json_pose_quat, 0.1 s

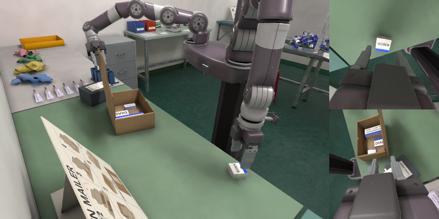R 581 -224 199, -4 77 -64, 100 0 -7, 36. L 247 473 76, 0 -1 -100, -28 -96 1, 68. Base. Camera 678 839 545, -34 -79 -51, -92 38 2
{"right": {"position": [0.581, -0.224, 0.199], "rotation": [0.320, -0.650, -0.631, -0.277], "gripper": 0.036}, "left": {"position": [0.247, 0.473, 0.076], "rotation": [0.004, 0.990, -0.142, 0.001], "gripper": 0.068}, "base": [0.000, 0.000, 0.000]}

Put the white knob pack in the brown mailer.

{"left": {"position": [0.247, 0.473, 0.068]}}
